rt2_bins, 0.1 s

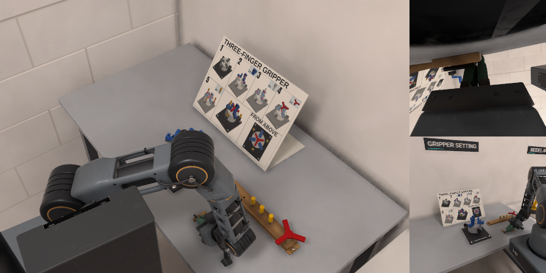R 17 -329 25, 81 12 -58, -14 99 1, 5. Base. Camera -637 24 1162, 61 -34 -72, -49 -87 -1

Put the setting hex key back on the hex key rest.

0 128 128 128 128 128 128 180 128 128 128
